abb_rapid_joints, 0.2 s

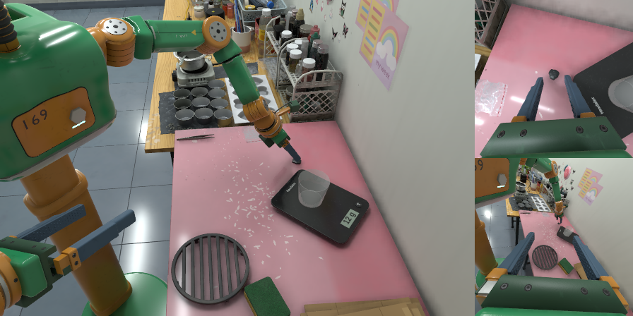R joints 62 48 -42 83 -46 90 -82, 353 -70 1154, -21 91 -36, 91 32 27, 80. L joints 68 75 -122 78 39 -36 -64, 311 521 832, 23 49 -84, 92 -40 2, 44. Torso joints 867. Camera 690 -183 1544, -47 56 -68, 77 64 0
T_ROB_R: MoveAbsJ [62.4,47.6,-42.1,83.2,-46.3,89.6,-82.4], vmax, fine, tool0;
T_ROB_R: g_MoveTo 80.0;
T_ROB_L: MoveAbsJ [67.6,74.9,-122.3,77.7,39.4,-36.0,-64.2], vmax, fine, tool0;
T_ROB_L: g_MoveTo 43.9;
Set_torso [867.0];

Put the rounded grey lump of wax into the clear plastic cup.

T_ROB_R: MoveAbsJ [62.4,47.5,-42.1,83.1,-46.3,89.6,-82.4], vmax, fine, tool0;
T_ROB_L: MoveAbsJ [62.0,68.0,-123.3,64.9,43.7,-28.1,-64.5], vmax, fine, tool0;
